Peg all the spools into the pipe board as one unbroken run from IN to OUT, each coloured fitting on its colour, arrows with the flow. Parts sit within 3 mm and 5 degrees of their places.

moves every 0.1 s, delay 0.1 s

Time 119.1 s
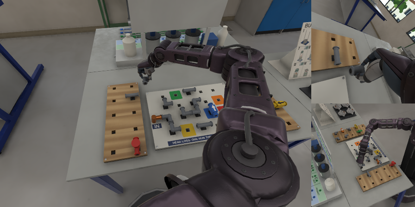C552 R490615382500600500418500558013t513521605i512556605m506537560r492534553l483533547e562559331 E460552

R542504479
R534512483
R524519488
R512520494
R505516497
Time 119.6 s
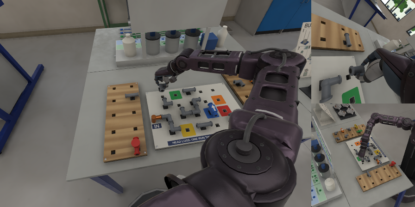C552 R509620374500600500418500558013t513521605i512556605m506537560r492534553l483533547e577556322 E460552

R500508499
hold
hold
hold
hold
R500500499500499500500
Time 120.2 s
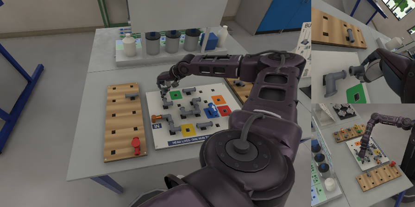C552 R510624373501600500418501557013t513521605i512556605m506537560r492534553l483533547e577556322 E460552

R500502499501498501500
R501503499502499502500
R500504499
R500505499
R499506499
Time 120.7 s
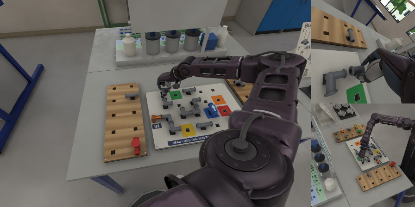C552 R510626373499600501417498556013t513521605i512556605m506537560r492534553l483533547e578556321 E460552

R499506498
R499506498
R499505499
R499503499
R499502499
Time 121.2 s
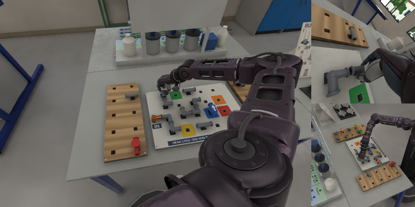C552 R510629373499600501417498556013t513521605i512556605m506537560r492534553l483533547e577557322 E460552

R500502499
R500503499
R499504499
R499504499
R499503499
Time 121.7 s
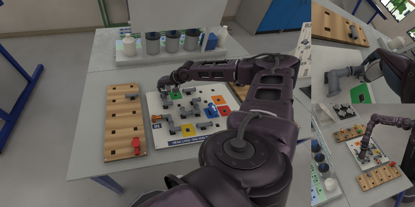C552 R510631373499600501417498556013t513521605i512556605m506537560r492534553l483533547e576558322 E460552

hold
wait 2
Rt499502500i500498500
R500501499t500499500i500499500
Rt500498500i500502500
R499500499t500496500i500504500
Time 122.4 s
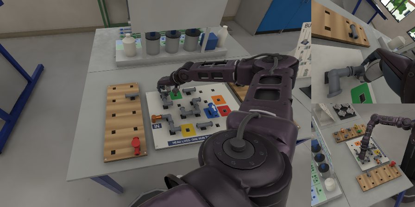C552 R510632373499600501417498556014t512520605i512557605m506537560r492534553l483533547e576558322 E460552

R499496499t500491500i500510500m500500501r500500501l500500501
R499490499r500500502
R500483499m500500502
R498478499t500498500l500500502
R492477499500505500500m500500502
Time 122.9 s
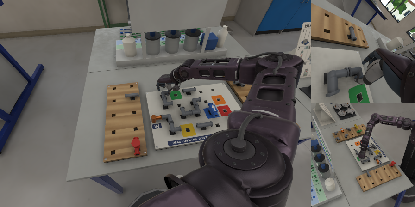C552 R510626373499600501417498556027t512512605i512567605m506537561r492534555l482533549e578557321 E460552

R485480498499510499500
R474487498499514499500
R466493497500517500500r499500501
R461497497500518500500
R460499497500518500500e471508518
